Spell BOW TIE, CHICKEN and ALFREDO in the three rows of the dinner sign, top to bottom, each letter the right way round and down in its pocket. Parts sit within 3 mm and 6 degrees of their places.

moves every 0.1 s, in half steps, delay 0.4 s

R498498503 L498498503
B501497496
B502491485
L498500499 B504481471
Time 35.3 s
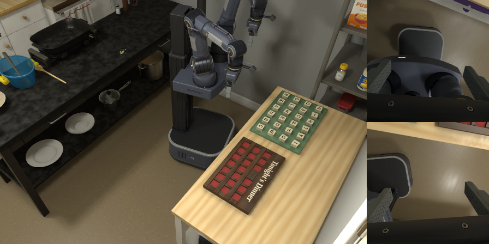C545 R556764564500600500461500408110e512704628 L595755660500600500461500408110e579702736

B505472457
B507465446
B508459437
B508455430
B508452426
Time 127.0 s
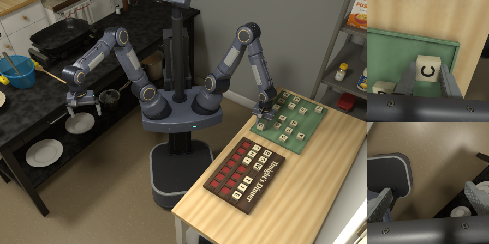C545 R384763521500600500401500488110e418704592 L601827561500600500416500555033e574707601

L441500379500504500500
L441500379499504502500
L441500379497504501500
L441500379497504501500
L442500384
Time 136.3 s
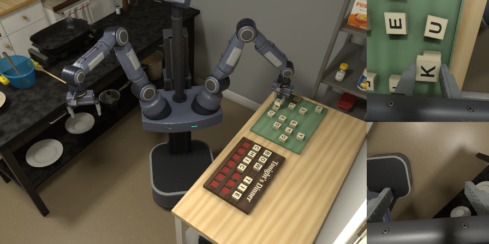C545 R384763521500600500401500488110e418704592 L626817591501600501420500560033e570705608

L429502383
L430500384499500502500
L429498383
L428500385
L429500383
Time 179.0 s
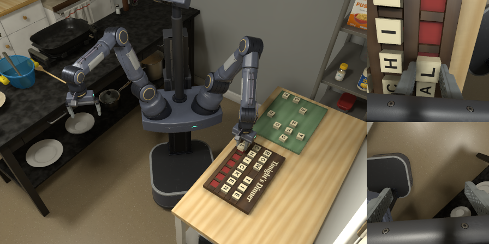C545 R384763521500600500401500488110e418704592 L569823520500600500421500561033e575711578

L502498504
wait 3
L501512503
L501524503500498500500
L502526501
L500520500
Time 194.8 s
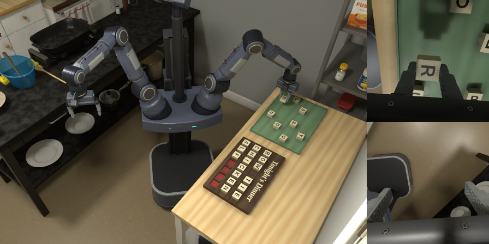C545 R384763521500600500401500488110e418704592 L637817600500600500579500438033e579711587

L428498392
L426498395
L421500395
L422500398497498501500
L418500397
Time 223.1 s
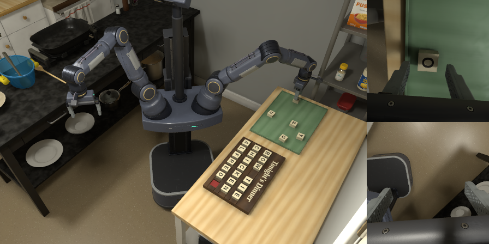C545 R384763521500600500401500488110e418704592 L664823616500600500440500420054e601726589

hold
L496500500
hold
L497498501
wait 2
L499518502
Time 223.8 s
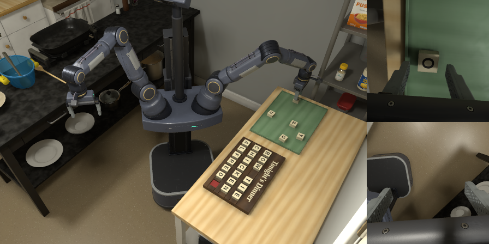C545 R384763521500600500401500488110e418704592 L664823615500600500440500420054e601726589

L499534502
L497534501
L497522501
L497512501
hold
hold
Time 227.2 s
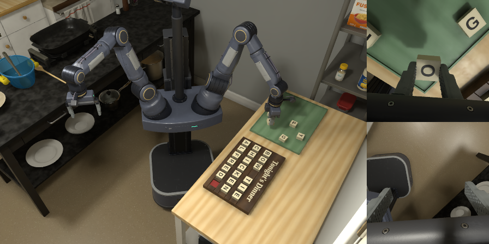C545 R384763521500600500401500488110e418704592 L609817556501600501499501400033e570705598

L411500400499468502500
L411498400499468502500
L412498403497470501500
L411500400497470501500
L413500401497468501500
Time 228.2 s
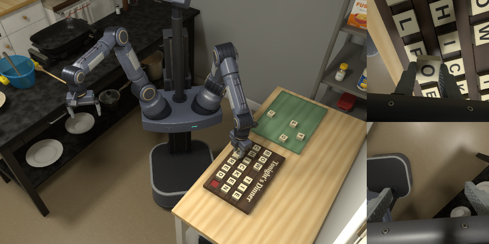C545 R384763521500600500401500488110e418704592 L559817502501600500555500416033e543710564

L435516430500478500500
L454524448499484502500
L477526472497490501500
L493520489
hold
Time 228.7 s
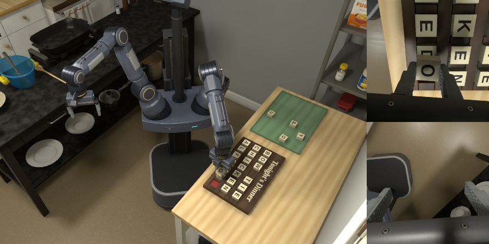C545 R384764521500600500401500488110e418704592 L535818475501600501577500436033e524727545

hold
L503498502
hold
hold
hold
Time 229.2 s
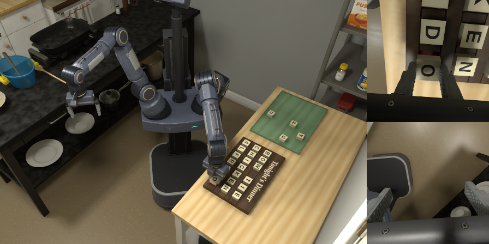C545 R384763521500600500401500488110e418704592 L531823471501600500579499439033e522731542

L505498503
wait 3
L502510501
L502522501
L502526501
L501520503
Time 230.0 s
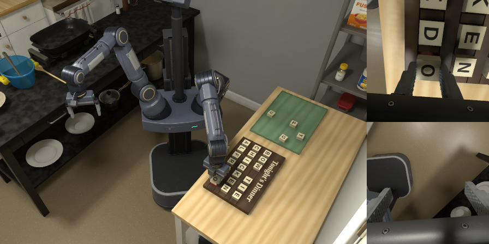C545 R384764521500600500401500488110e418704592 L532823471501600500579499439033e523731542

L501510503
hold
hold
L503500502500500500521
hold
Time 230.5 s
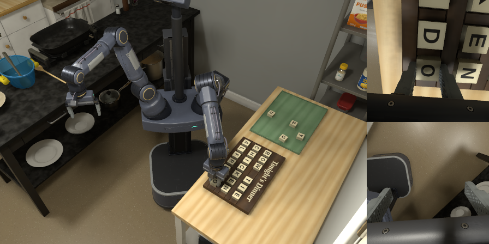C545 R384764521500600500401500488110e418704592 L532828471501600500579499439033e522733540

hold
hold
L501500503
hold
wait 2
L502474501
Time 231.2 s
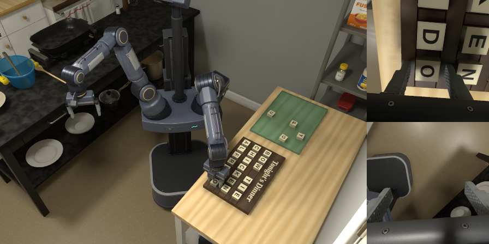C545 R384764521500600500401500488110e418704592 L532828471501600500579500439054e522733540

L501448503
L488426512499502502500
L475414522499506502500
L455412538500512500500e481458550
L439420549501516498500e474458557
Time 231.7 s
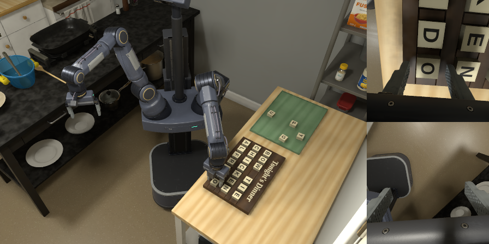C545 R384764521500600500401500488110e418704592 L532823471501600500579500439054e523731541

L430436553500518500500e475462555
L432454552502518501500
L449474541502514501500
L466488528500508500500
L483496516
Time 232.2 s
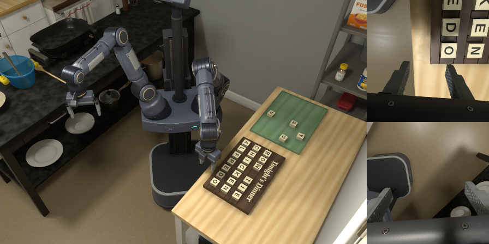C545 R384763521500600500401500488110e418704592 L520803479500600499573499432054e520722553

hold
hold
hold
hold
hold
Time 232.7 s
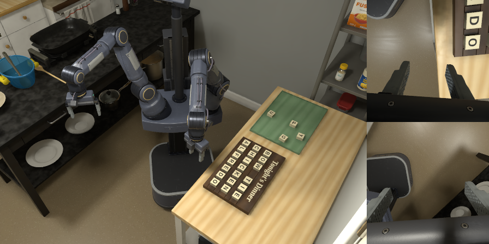C545 R384764521500600500401500488110e418704592 L510798487500600500567499426054e516716562

hold
hold
hold
hold
hold
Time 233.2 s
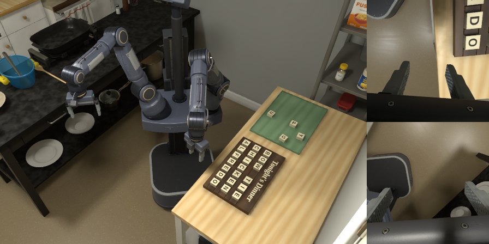C545 R384764521500600500401500488110e418704592 L510798487500600500567500426054e516716562

hold
hold
hold
hold
hold
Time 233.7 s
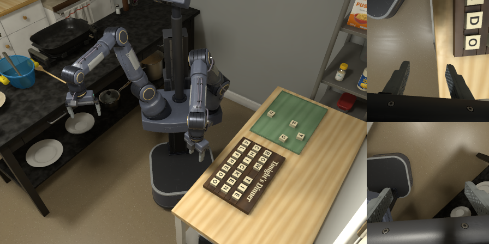C545 R384764521500600500401500488110e418704592 L510798487500600500567500426054e516716562

done
